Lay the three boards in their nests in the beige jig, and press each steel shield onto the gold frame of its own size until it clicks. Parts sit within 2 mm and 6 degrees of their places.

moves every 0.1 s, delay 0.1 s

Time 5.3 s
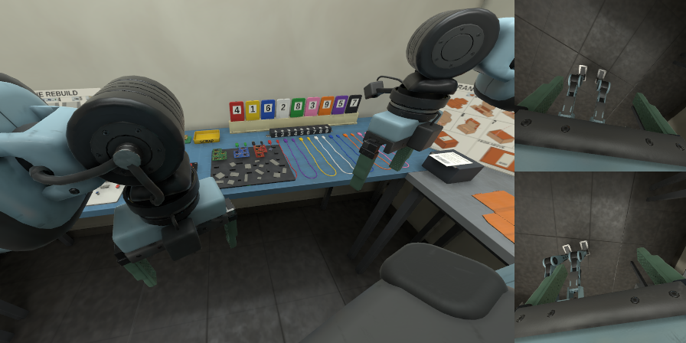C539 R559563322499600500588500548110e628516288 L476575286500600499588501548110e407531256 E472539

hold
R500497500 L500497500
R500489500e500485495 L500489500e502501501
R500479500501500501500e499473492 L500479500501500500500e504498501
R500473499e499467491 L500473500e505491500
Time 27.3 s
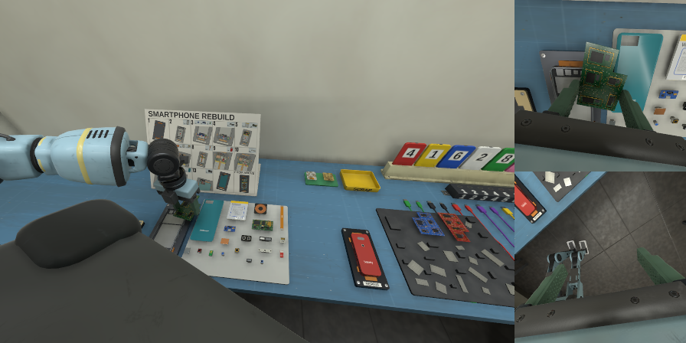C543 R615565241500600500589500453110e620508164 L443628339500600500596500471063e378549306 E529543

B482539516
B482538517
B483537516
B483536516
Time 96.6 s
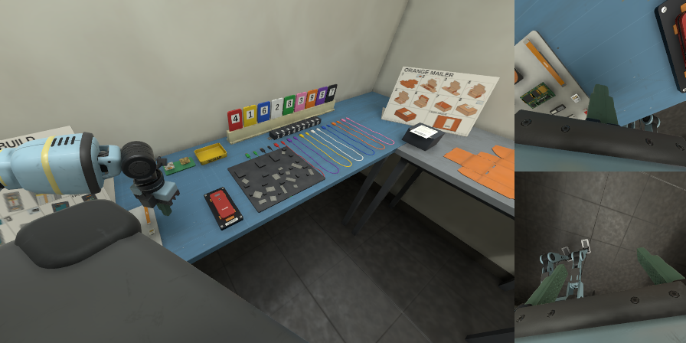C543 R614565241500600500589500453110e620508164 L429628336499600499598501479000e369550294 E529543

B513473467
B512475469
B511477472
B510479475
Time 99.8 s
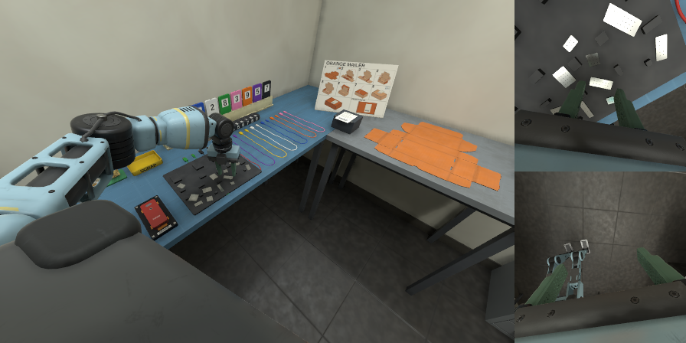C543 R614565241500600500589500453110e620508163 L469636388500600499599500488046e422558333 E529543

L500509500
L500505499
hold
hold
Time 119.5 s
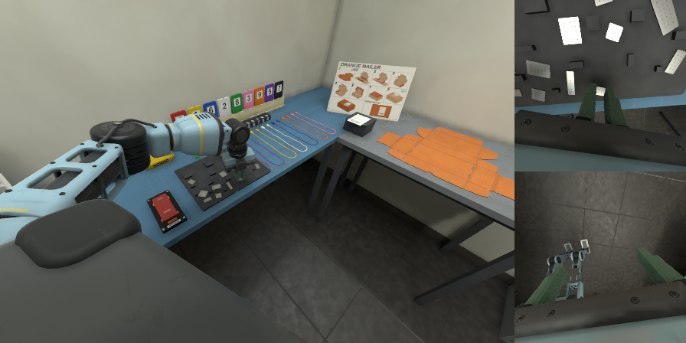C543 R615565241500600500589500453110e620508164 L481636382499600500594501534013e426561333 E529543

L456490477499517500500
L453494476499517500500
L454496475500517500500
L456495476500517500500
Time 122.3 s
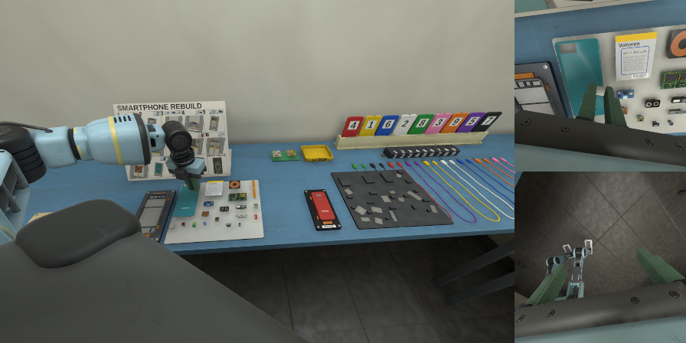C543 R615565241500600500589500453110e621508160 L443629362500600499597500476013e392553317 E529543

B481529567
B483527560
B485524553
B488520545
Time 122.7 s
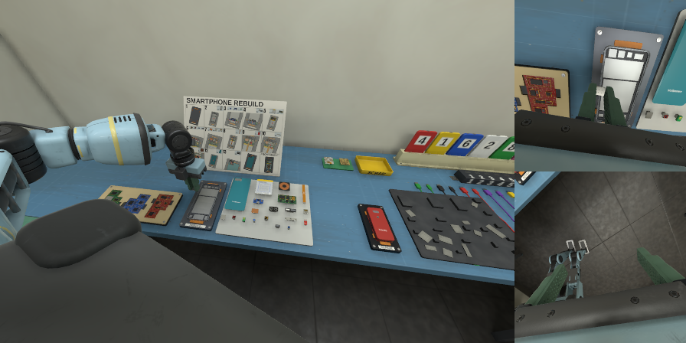C543 R615565241500600500588500453110e621508161 L443629362500600499597500476013e390554317 E529543

B491516536
B493512526
B496507516
hold
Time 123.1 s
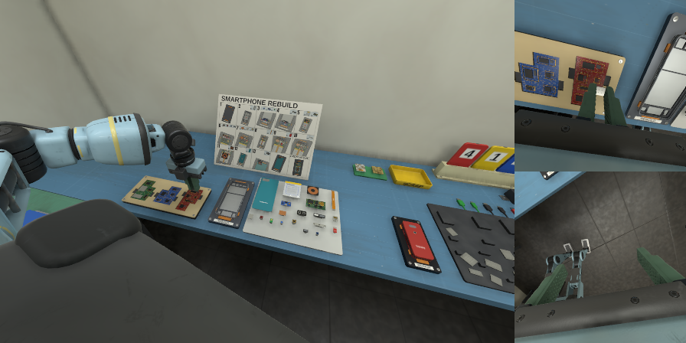C543 R615565241500600500588500453110e620508163 L443629362500600499597500476013e388553315 E529543

hold
hold
hold
hold
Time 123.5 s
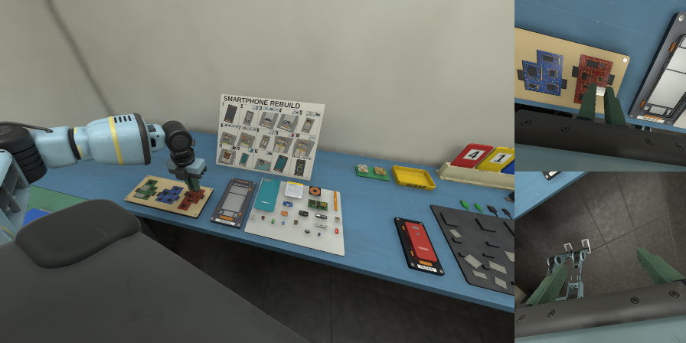C543 R615565241500600500589500453110e620508164 L443629362500600499597500476013e386553315 E529543

L500507500
L501515500
L501519500500501500500
L501519500
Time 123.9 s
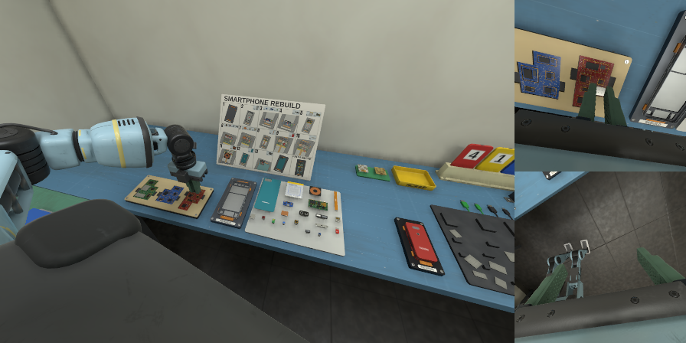C543 R615565241500600500589500453110e620508164 L444633362500600499597500476013e387554315 E529543

L501515500
L500509500
L500504500
hold
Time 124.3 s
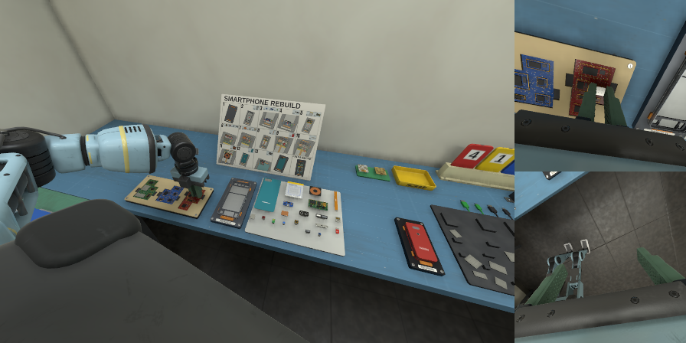C543 R615565241500600500589500453110e620508164 L444638362500600499597500475013e388556316 E529543

hold
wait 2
L500502500
L500504500
hold
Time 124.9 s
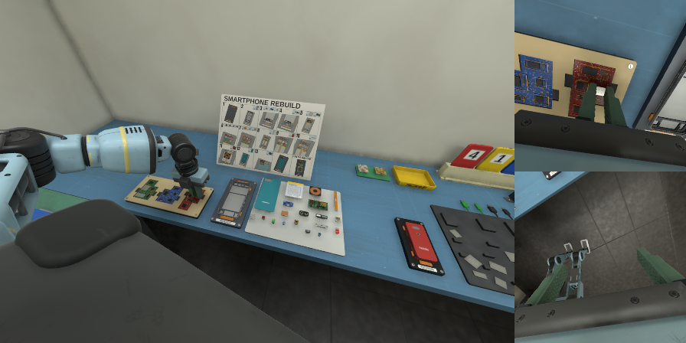C543 R615565241500600500589500453110e620508164 L444639362500600499597500475013e388557316 E529543

hold
hold
L500500500500500500510
L500500500500500500504
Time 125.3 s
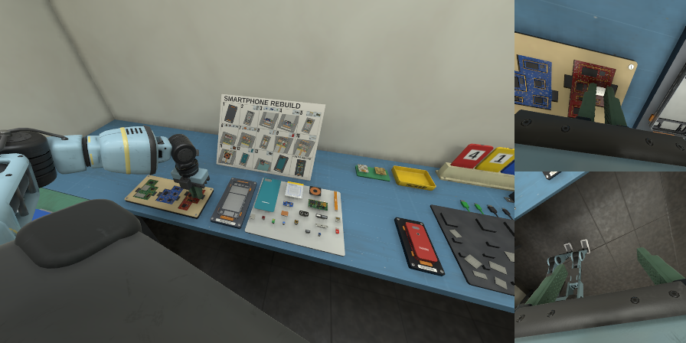C543 R615565241500600500589500453110e620508164 L444640362500600499597500475014e389557316 E529543

hold
hold
L500499500
L500496500
L500495500
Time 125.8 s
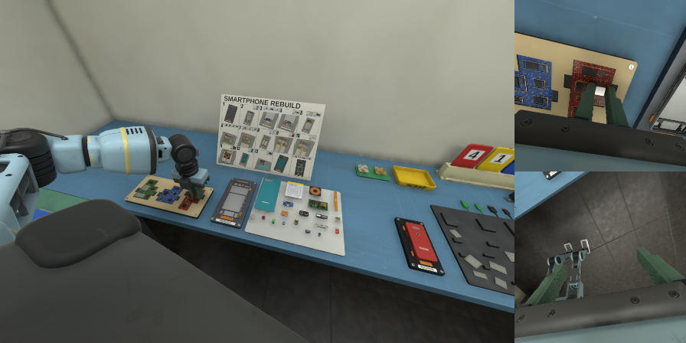C543 R615565241500600500589500453110e620508164 L444639362500600499597500475017e389557316 E529543

hold
hold
hold
L500500500500500500482
hold
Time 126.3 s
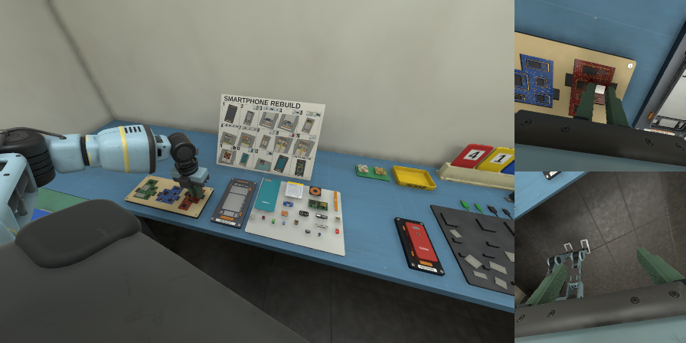C543 R615565241500600500589500453110e620508164 L444638362500600499597500475017e388557316 E529543

hold
hold
L500502500
L500505500
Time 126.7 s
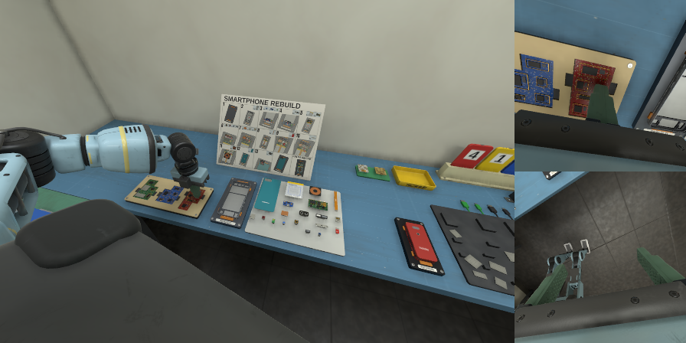C543 R615565241500600500589500453110e620508164 L444638362500600499597500475000e388557316 E529543

L500509500
L500511500
L499512500
hold
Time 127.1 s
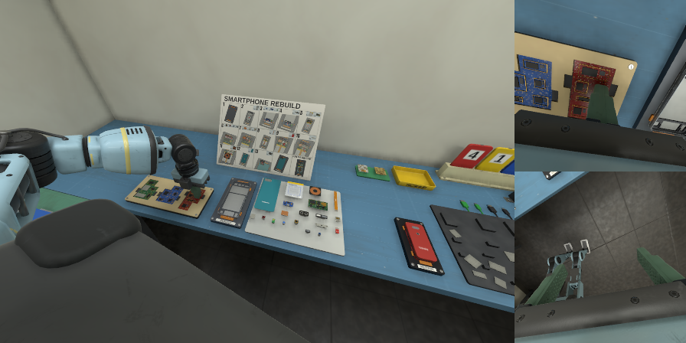C543 R615565241500600501589500453110e620508164 L444640363500600500597500475000e389557317 E529543

L499507500
L499498500
L500484501
L502467505
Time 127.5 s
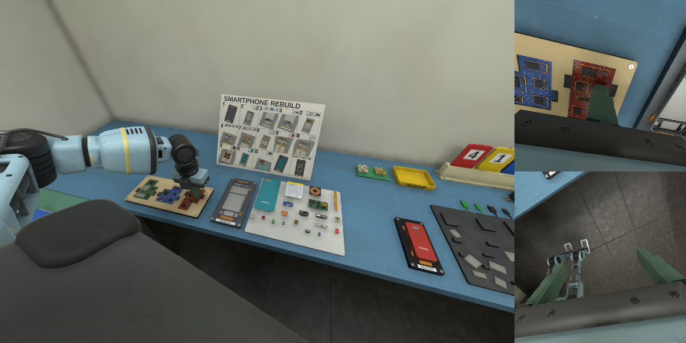C543 R615565241500600500589500453110e620508164 L444639362500600499597500475000e388557316 E529543

L502468505
L501484503
hold
hold
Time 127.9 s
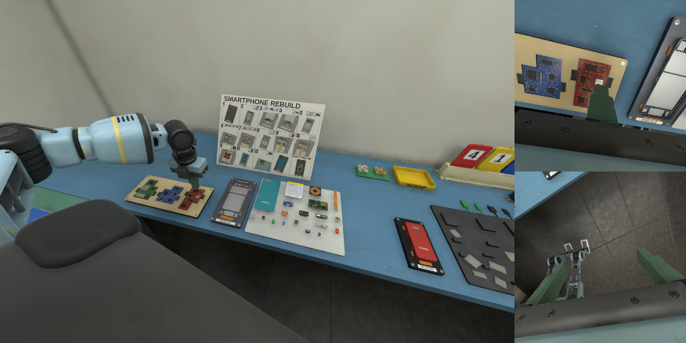C543 R615565241500600500589500453110e620508164 L444629364500600499597500475000e387555316 E529543

hold
B500499500
B501498499
B502496498
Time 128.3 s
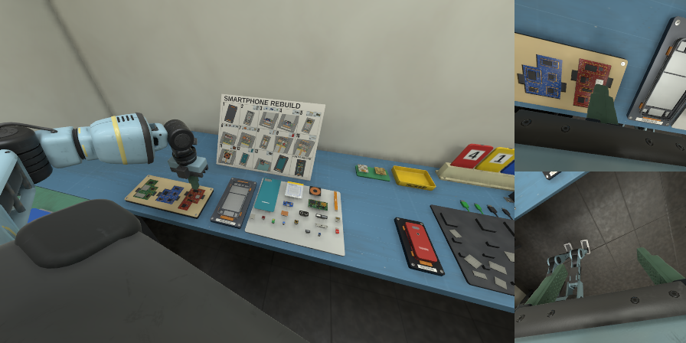C543 R615565241500600500589500453110e620508164 L444629364500600499597500475000e388554316 E529543

B504493497
B505490497
B505488496
B506487495
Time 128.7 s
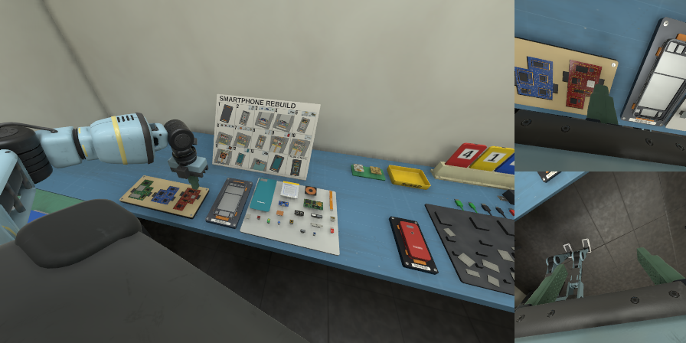C543 R615565241500600500588500453110e619508164 L444629364500600499597500475000e387554316 E529543

B508485494
B509482494
B509480493
B510478492
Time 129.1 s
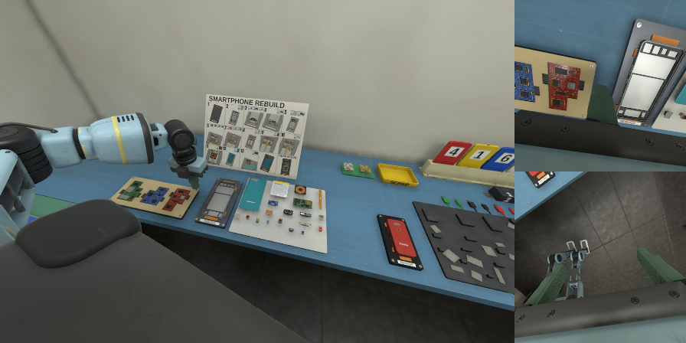C543 R615565241500600500588500453110e619508164 L444629364500600499597500475000e386554315 E529543

B511476491
B512474490
B513472490
B514471490
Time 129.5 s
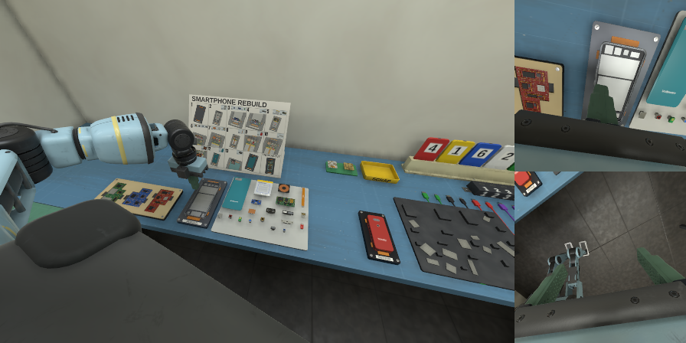C543 R615565241500600500589500453110e619508164 L444629364500600499597500475000e386554315 E529543

B515469489
B516467488
B516466487
B516465487
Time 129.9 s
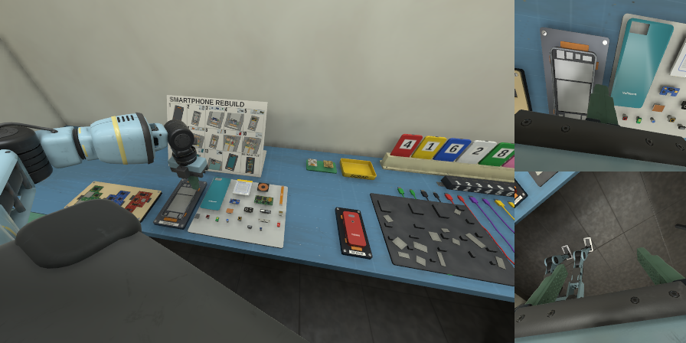C543 R615565241500600500588500453110e618508164 L444629364500600499597500475000e385555315 E529543

B517464487
B517463487
B518462486
B518461486
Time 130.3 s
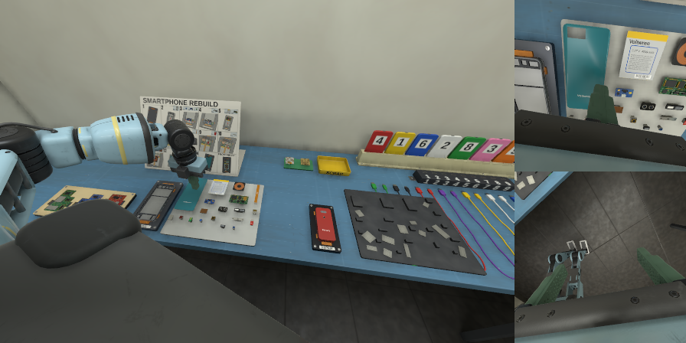C543 R615565241500600500589500453110e618508164 L444629364500600499597500475000e385554315 E529543

B519460486
B519460485
B519460485
B519460485
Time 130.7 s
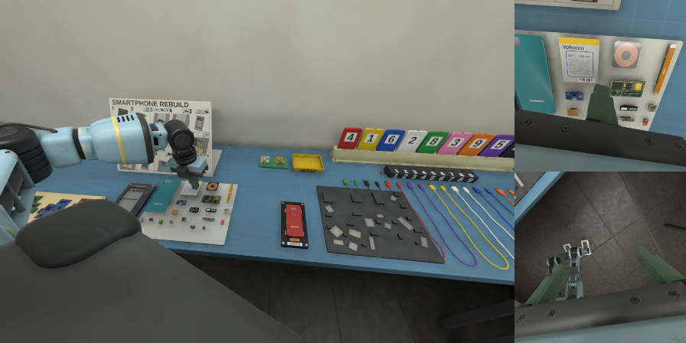C543 R615565241500600500589500453110e618508165 L444629364500600499597500475000e384555315 E529543

B519459485
B519459485
B519459485
B519459486
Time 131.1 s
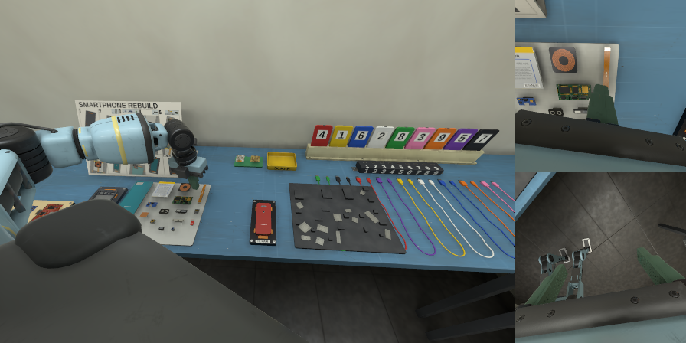C543 R615565241500600500589500453110e618508165 L444629364500600499597500475000e385555315 E529543

B518460486
B518461486
B518461486
B518462486
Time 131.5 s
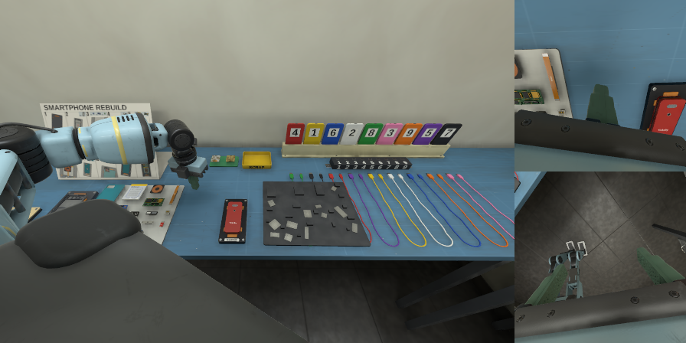C543 R615565241500600500589500453110e618508165 L444629364500600499597500475000e385555315 E529543

B518463486
B517464487
B516465487
B515467488
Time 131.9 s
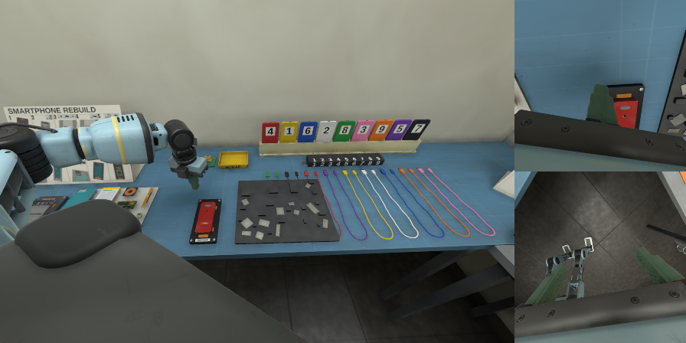C543 R615565241500600500589500453110e618508164 L444629364500600499597500475000e385554315 E529543

B515468488
B515470489
B514471489
B513473490
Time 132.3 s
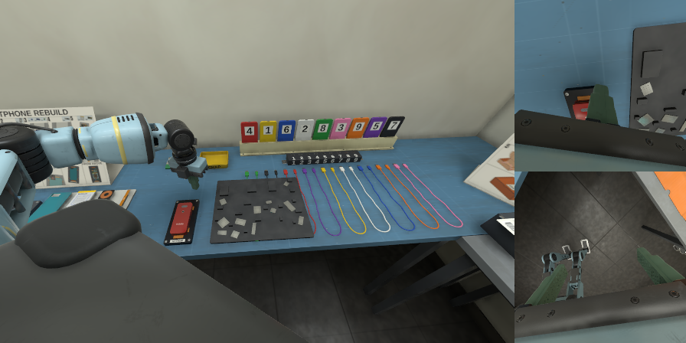C543 R615565241500600500589500453110e618508164 L444629364500600499597500475000e385555315 E529543

B512474491
B511476492
B510478492
B509481493
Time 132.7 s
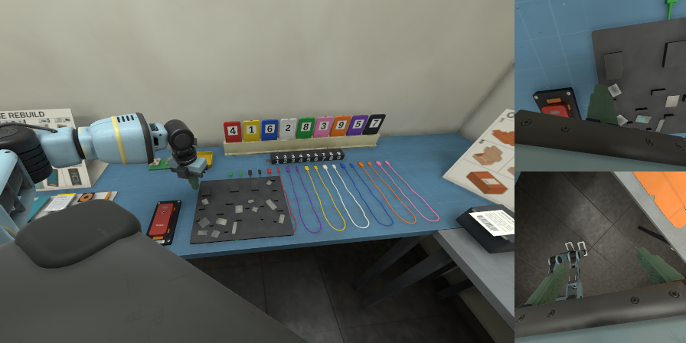C543 R615565241500600500589500453110e619508164 L444629364500600499597500475000e386555315 E529543

B508483494
B507485494
B506487495
B505489496
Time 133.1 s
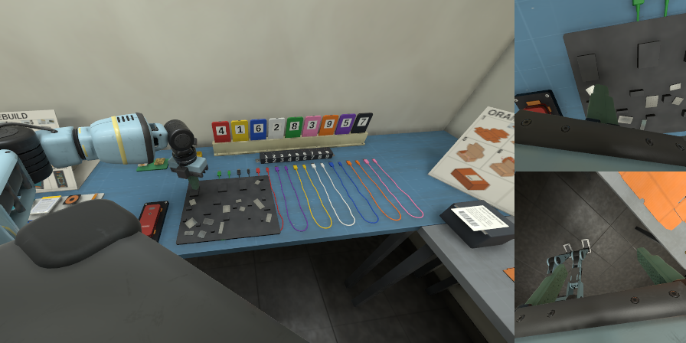C543 R615565241500600500589500453110e619508164 L444629364500600499597500475000e386555315 E529543

B505491497
B504494498
B502496499
hold
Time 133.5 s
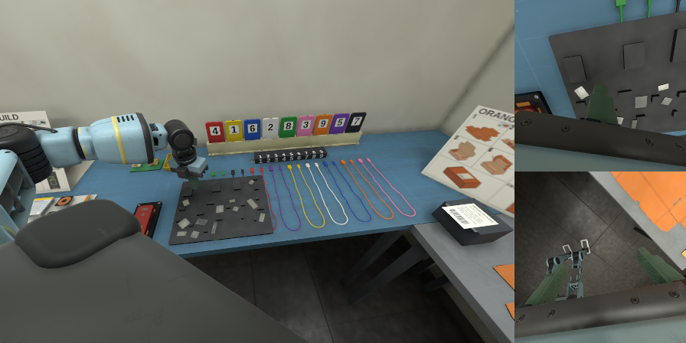C543 R615565241500600500589500453110e620508164 L444629364500600499597500475000e387555316 E529543

L499500499
hold
hold
hold
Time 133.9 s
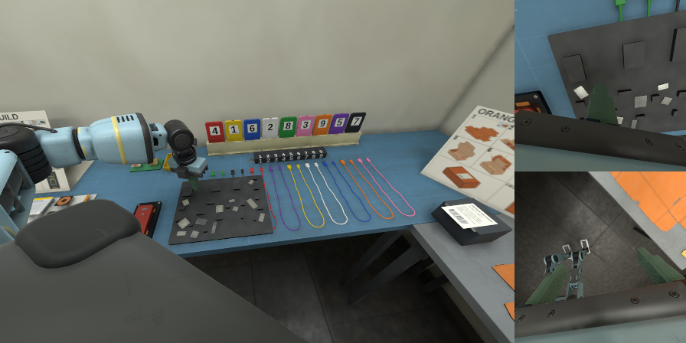C543 R615565241500600500589500453110e620508164 L444629364500600499597500475000e388555316 E529543

hold
hold
L509501503500502500524
L519502508500505500500
L531503512500506500500
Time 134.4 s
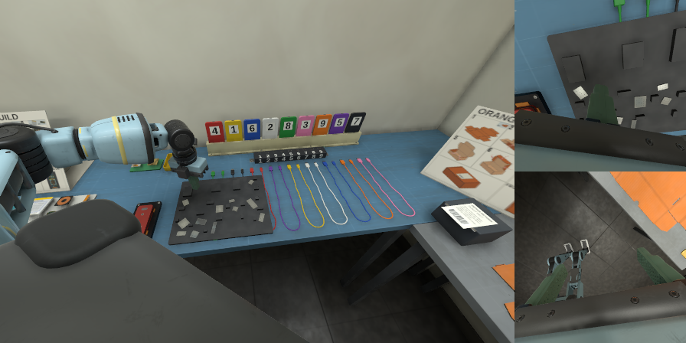C543 R615565241500600500589500453110e620508164 L446629364500600499597500474003e389555317 E529543

L538503515500506500500
L543503516500506500500
L544503517500506500500
L544504517501506500500
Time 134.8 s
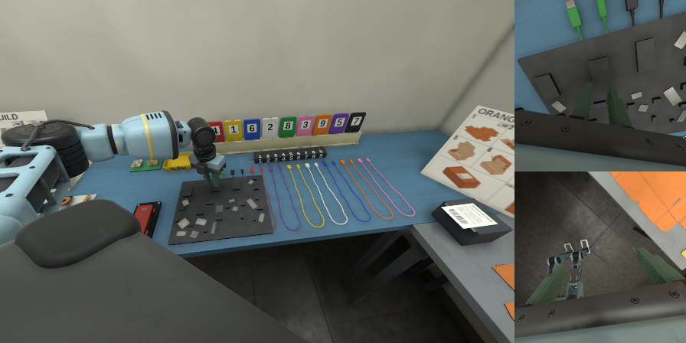C543 R615565241500600500589500453110e620508164 L461630370500600499594500465024e401558325 E529543

L544504517501506500500e544503516
L544504517500505500500
L543504517500505500500
L538510514500506500500
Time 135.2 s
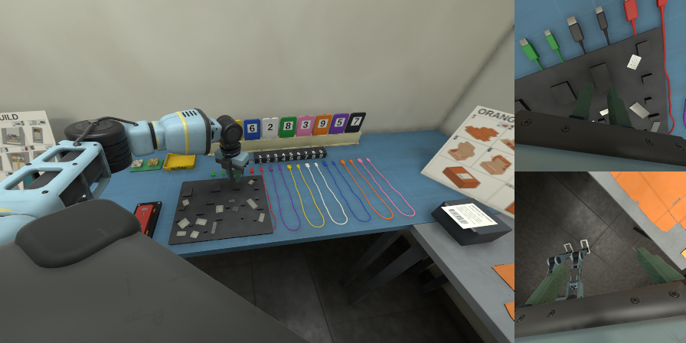C543 R615565241500600500589500453110e620508164 L480632378500600499590500457024e421560332 E529543

L530513512501506500500
L517516507
L506517503
L500514500
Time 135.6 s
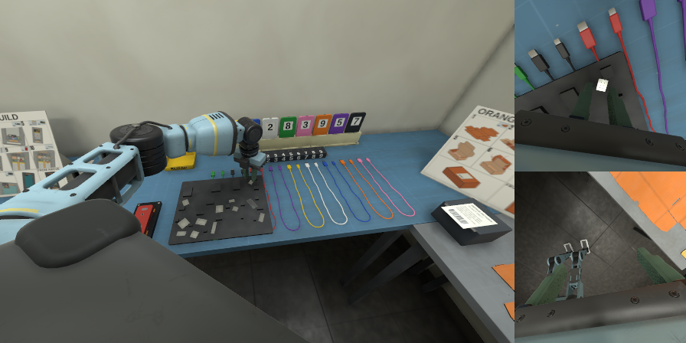C543 R615565241500600500589500453110e620508164 L493637383499600499587500451024e437564334 E529543

L499509500
L500505500
hold
hold
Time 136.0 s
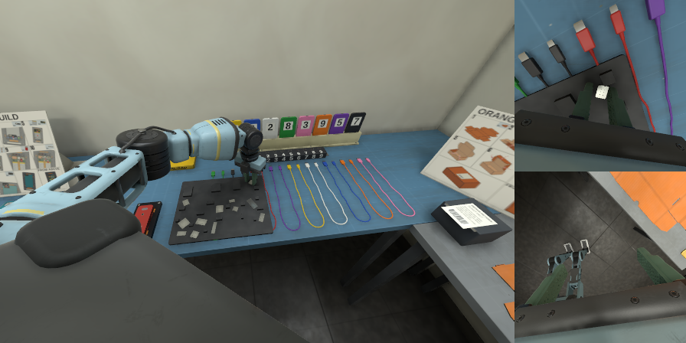C543 R615565241500600500589500453110e620508164 L493641384499600500587500451024e438566334 E529543

hold
hold
L500501500500500500489
hold
hold
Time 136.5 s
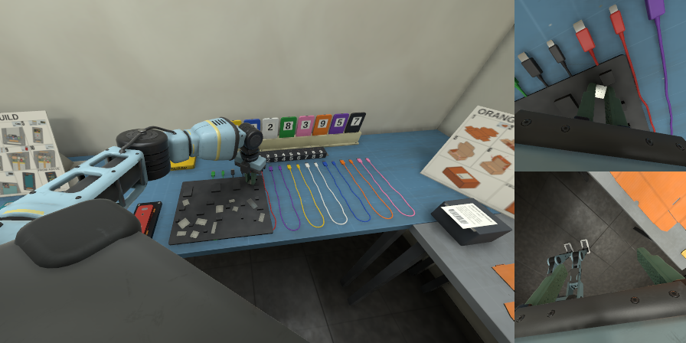C543 R615565241500600500589500453110e620508164 L493641383500600500587500451015e438566334 E529543

hold
L500498500500500500496
L500492500
L494485498500496500500
L481481495500488500500
L467483491500482500500e461487498
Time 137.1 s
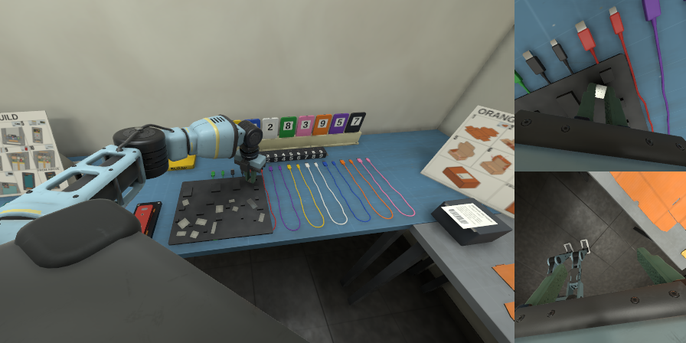C543 R615565241500600500589500453110e620508164 L492638383499600500588500453015e436565334 E529543

L457490489500481500500e454488494
L452496487499481500500
L450498486499480500500
L450498486500480500500
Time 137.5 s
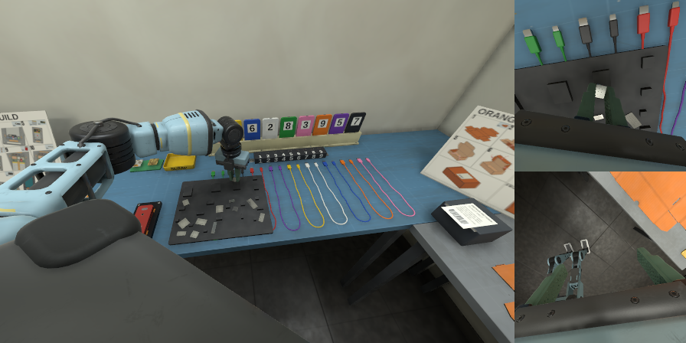C543 R615565241500600500589500453110e620508164 L475633378499600500598501478015e417560331 E529543

L450498486500481500500
L450498486500481500500
L450498486500481500500
L450498486499481500500
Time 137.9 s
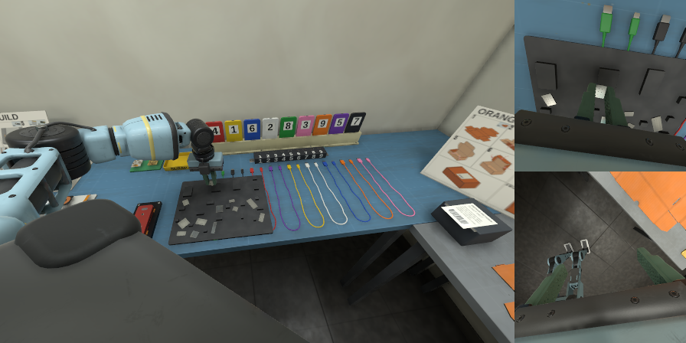C543 R615565241500600500589500453110e620508164 L453632372500600500600500508015e398558322 E529543

L451498486499481500500
L450498487500480500500
L450498487500480501500
L450498486500481501500
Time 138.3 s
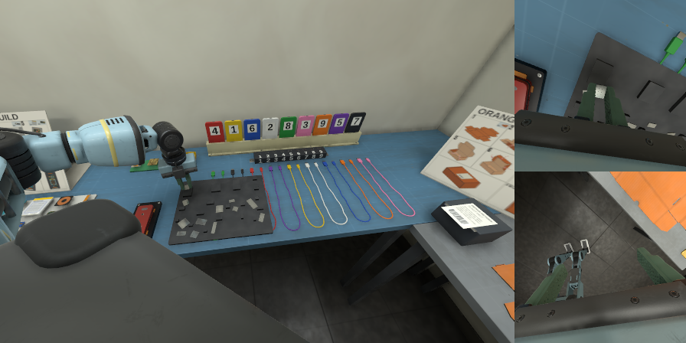C543 R615565241500600500589500453110e620508164 L432631366500600500593500537015e382555311 E529543

L451498486500481500500
L450498486500481500500
L450498486500481500500
L450498486500481500500
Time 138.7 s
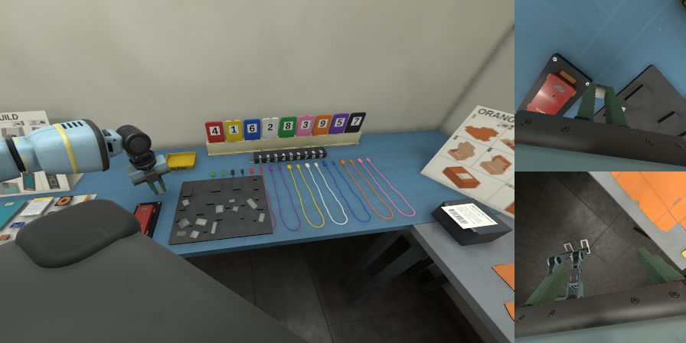C543 R615565241500600500589500453110e620508164 L410630360499600500579501562015e372550298 E529543

L450498486500481500500e484492472
L451498487500481500500e487495474
L454498487500481500500e490496478
L460498489500480500500
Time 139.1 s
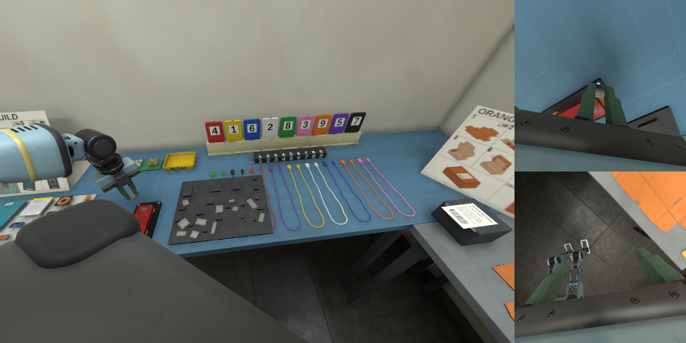C543 R615565241500600500589500453110e620508164 L389629353500600500558500582015e365546286 E529543

L469499491500480500500
L481499495500485500500
L492500498
hold
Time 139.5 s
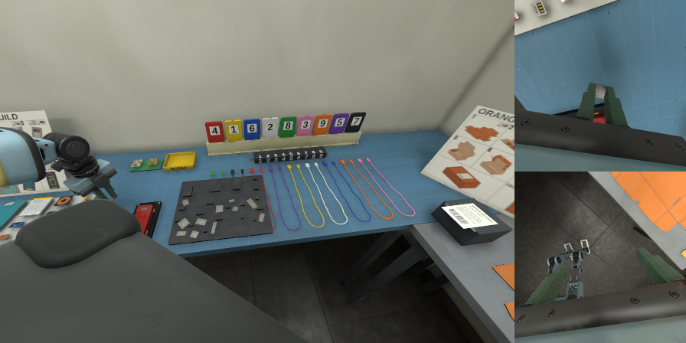C543 R615565241500600500589500453110e620508164 L375629349500600500533500594015e362545279 E529543

hold
hold
hold
B500502501
B499505502
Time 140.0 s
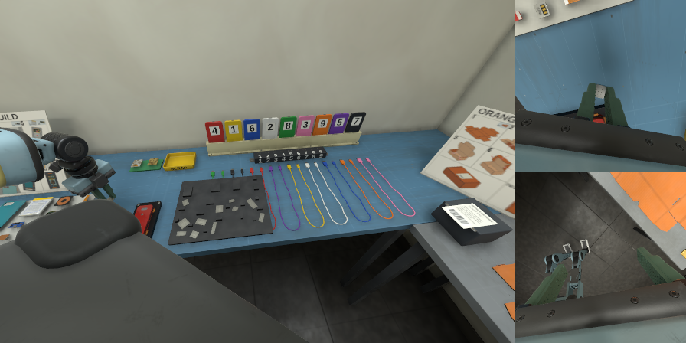C543 R615565241500600500589500453110e620508164 L375629349500600500533500595015e362544279 E529543

B499507503
B499509504
B498512505
B498514506
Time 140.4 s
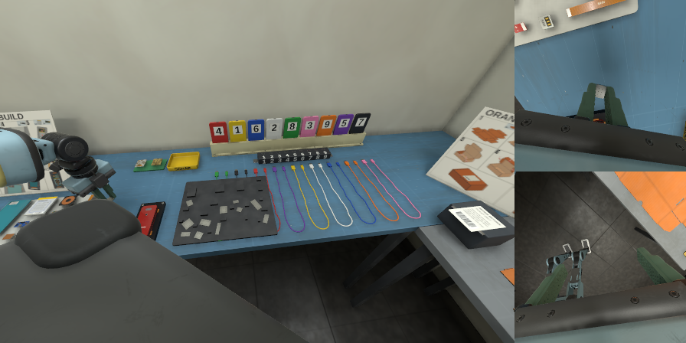C543 R615565241500600500589500453110e620508163 L375629349500600500533500595015e363544279 E529543

B497516508
B497518509
B497520509
B497523510
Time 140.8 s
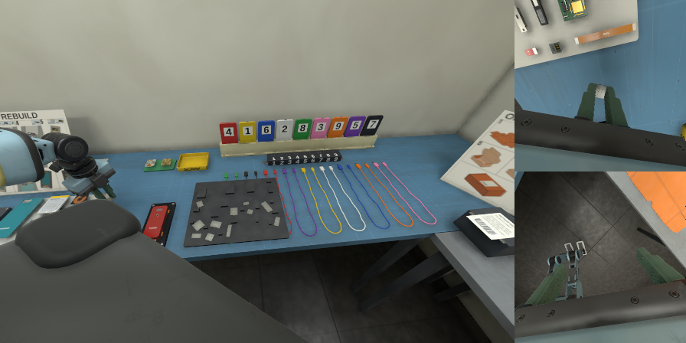C543 R615565241500600500589500453110e621508163 L375629349500600500533500595015e363545279 E529543

B496525511
B496526512
B495527512
B495529513
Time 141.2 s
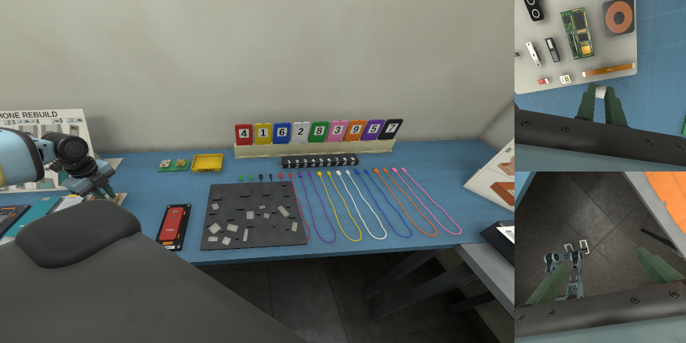C543 R615565241500600500589500453110e621508163 L375629349500600500533500595015e364544279 E529543

B495531514
B495533515
B495534515
B494535516
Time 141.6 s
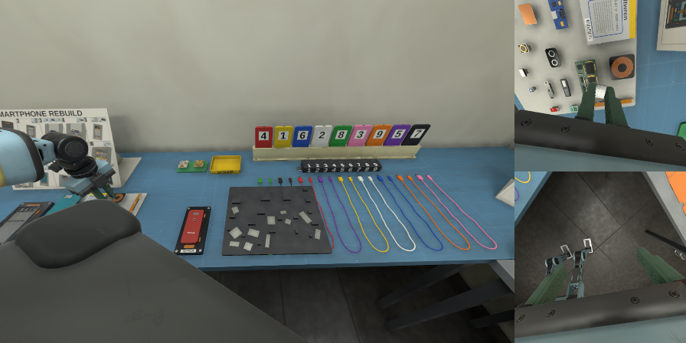C543 R615565241500600500589500453110e621508162 L375629349500600500533500595015e364544279 E529543

B494536516
B494537517
B494538517
B494539518
